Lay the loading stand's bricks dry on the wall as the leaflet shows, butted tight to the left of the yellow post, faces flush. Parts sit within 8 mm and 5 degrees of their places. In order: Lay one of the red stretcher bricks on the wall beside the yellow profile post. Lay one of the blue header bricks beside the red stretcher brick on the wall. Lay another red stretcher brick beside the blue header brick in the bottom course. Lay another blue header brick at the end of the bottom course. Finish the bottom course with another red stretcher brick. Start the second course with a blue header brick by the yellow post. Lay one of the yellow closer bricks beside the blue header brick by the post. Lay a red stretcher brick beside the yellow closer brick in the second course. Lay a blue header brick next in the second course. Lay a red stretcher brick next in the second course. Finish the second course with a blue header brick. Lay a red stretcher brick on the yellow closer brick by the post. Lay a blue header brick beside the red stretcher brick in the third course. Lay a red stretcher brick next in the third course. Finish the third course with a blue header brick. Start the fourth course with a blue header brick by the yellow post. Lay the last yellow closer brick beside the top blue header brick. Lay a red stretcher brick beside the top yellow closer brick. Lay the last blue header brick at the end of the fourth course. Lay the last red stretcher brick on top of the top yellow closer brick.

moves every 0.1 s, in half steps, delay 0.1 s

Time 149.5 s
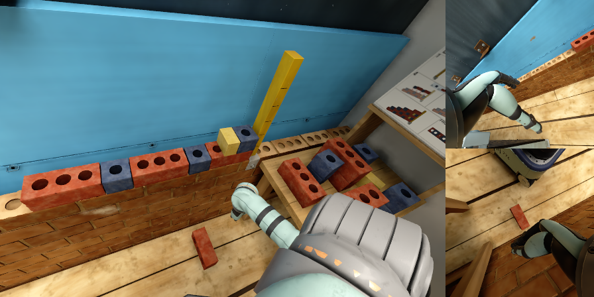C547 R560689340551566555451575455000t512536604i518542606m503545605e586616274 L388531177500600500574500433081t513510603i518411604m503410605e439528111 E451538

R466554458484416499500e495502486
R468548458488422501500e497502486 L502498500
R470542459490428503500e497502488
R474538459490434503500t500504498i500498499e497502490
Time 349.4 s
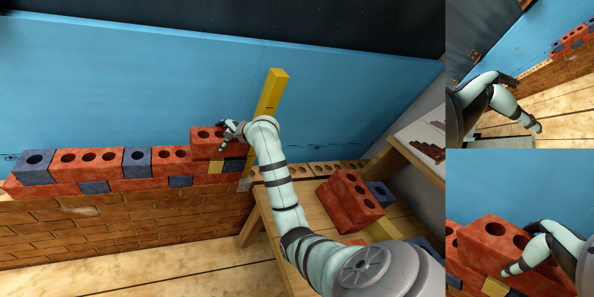C544 R516615380458590510485482597081t511495604i517591602m503588606e567616295 L380531199500600500559500419081t513510603i518411604m503410605e418528123 E463532

hold
hold
hold
hold
R504484496
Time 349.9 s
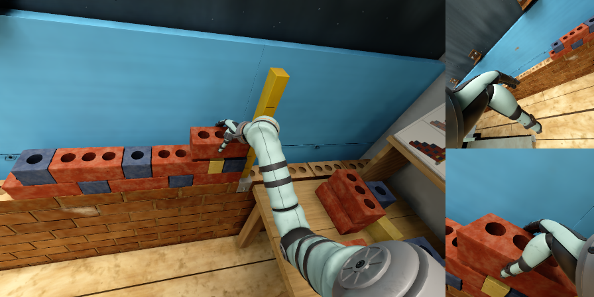C544 R516615379458590510485482597081t511495604i517591602m503588606e567616294 L380531199500600500559500419081t513510603i518411604m503410605e418528123 E463532

R504482496
R504482496
hold
hold
R512494495500500500500
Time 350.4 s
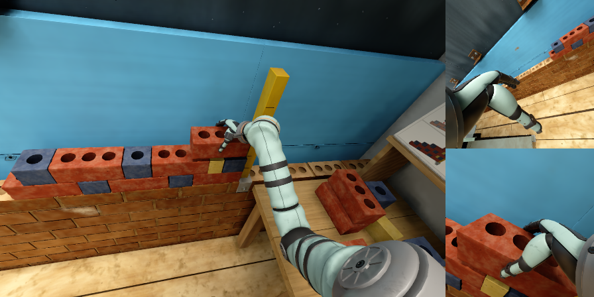C544 R517615379458590510485482597081t511495604i517591602m503588606e567616295 L380531199500600500559500419081t513510603i518411604m503410605e418528123 E463532

R520502497500500502500
R518500499
R510494497500500500500
R506492496
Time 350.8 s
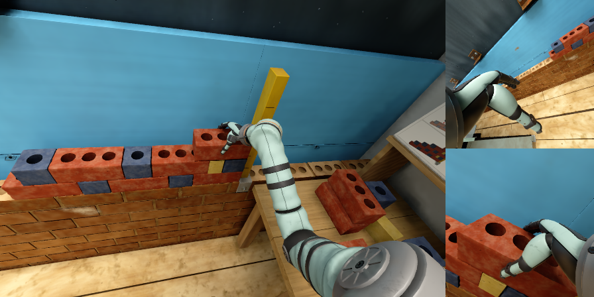C544 R519618380458590509485483597081t511495604i517591602m502588606e569616293 L380531199500600500559500419081t513510603i518411604m503410605e417528123 E463532

R500500496t502525501i500482504m501489501
Rt500508502i500494502m500496501
Rt500499500i500501500m500501500
Rt500499500i500501499m500501499
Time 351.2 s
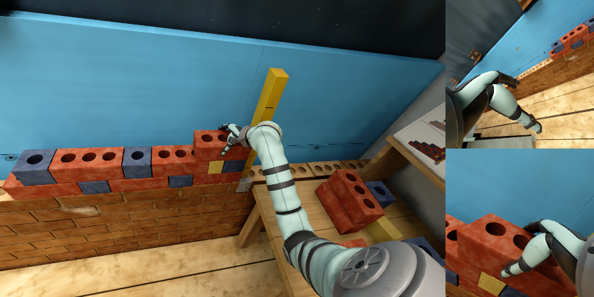C544 R519619381457590510485483597081t511494604i517592602m502589606e569617293 L380531199500600500559500419081t513510603i518411604m503410605e417528123 E463532

Rt501500500i500501499m500502499
Rt501499500i500501499m500502499
Rt501495498i500504497m500504497
Rt501492497i501506496m501504497
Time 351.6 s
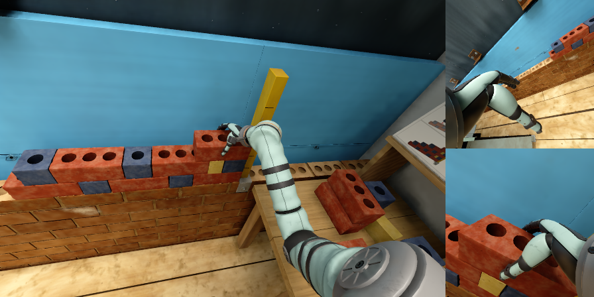C544 R519618381458590510485483597081t511492603i517594600m502592605e569617294 L380532200500600500559500419081t513510603i518411604m503410605e417528124 E463532

Rt501494498i501506497m501502499
Ri501502500
Ri500498502
Rt501500500i500496503
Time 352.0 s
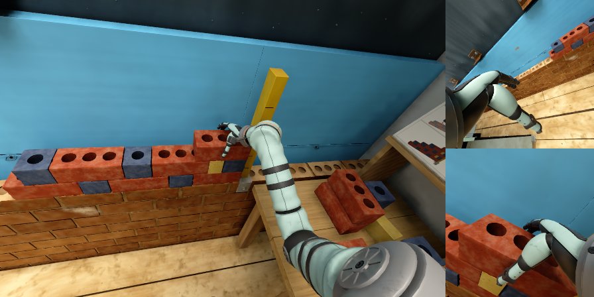C544 R519619381458590510485483597081t512485601i518601597m503595603e569617294 L380532200500600500559500419081t513510603i518411604m503410605e417528124 E463532

Ri500496503m500499500
Ri500496503
hold
Ri500497501
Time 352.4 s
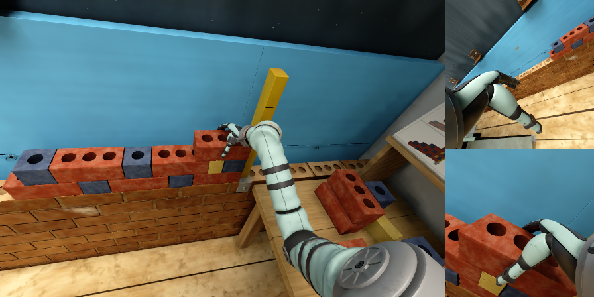C544 R519619381458590510485483597081t513485601i518597601m503594603e569617294 L380532200500600500559500419081t513510603i518411604m503410605e417528124 E463532

Ri500496501
R502496498t500498499i500498500m500502499
R502488498t499495497i500503497m500506497
R504476494i500504496
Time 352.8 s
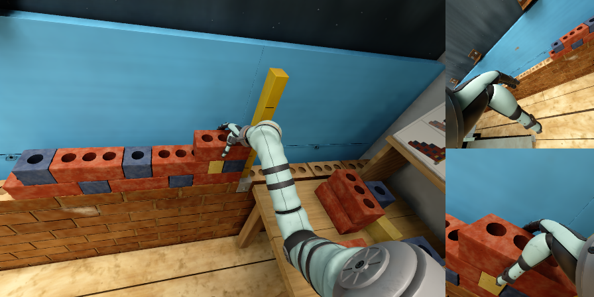C544 R519618380458590509485483597081t513484601i518595601m503595602e569617294 L380532199500600500559500419081t513510603i518411604m503410605e417528124 E463532

R511462481i500504497
R520456467t500498499
R535462446500500498500i500501500
R550470429500500496500
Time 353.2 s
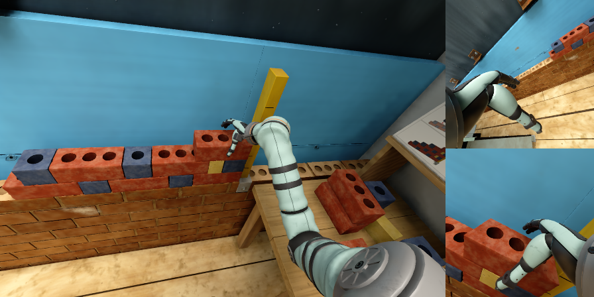C544 R523611375458590510485482597081t512480598i518599598m503600600e572616294 L380532199500600500559500419081t513510603i518411604m503410605e417528124 E463532

R564482425500500494500
R574492428500500492500e557502439
R585498438499500490500e555496437
R592500451499500490500e557488441
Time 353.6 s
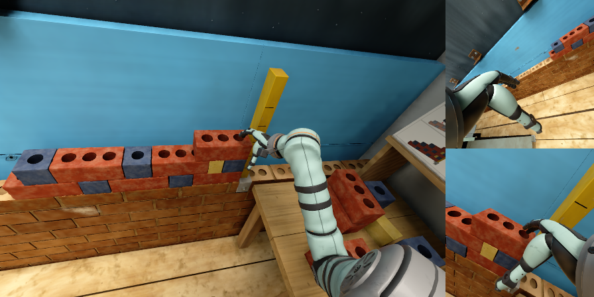C544 R538608360463592511485482597081t512479598i518599598m503600600e584617283 L380532200500600500559500419081t513510603i518411604m503410605e417528124 E463532

R598500465499500488500e553482449
R603500477499502486500e548480458
R605502487499502486500e542480464
R606504493499502486500e537480470
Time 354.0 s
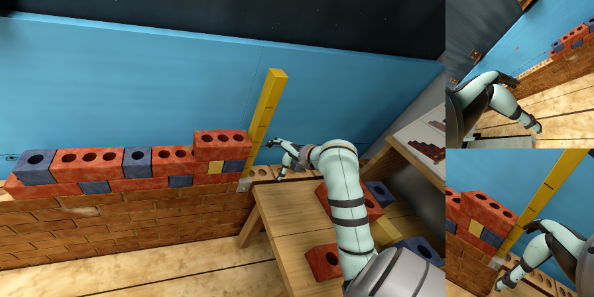C544 R560609355472595512484483597081t512479598i518599598m503600600e596614271 L380532200500600500559500419081t513510603i518411604m503410605e417528124 E463532

R604504497499502484500e531482476
R604506499501502484500e525482481
R604508501501502484500e521486483
R602510499501502484500e515488489
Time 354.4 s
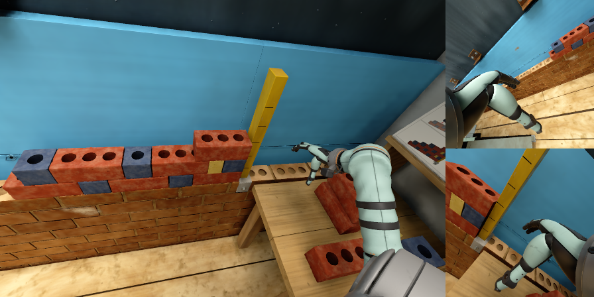C544 R584610355483598513483484597081t512479598i518599598m503600600e603610266 L380532200500600500559500419081t513510603i518411604m503410605e417528124 E463532

R602512499501504484500e514488491
R602514499501504484500e512488493
R602514497501502484500e510490497
R602516497501502484500e510490501
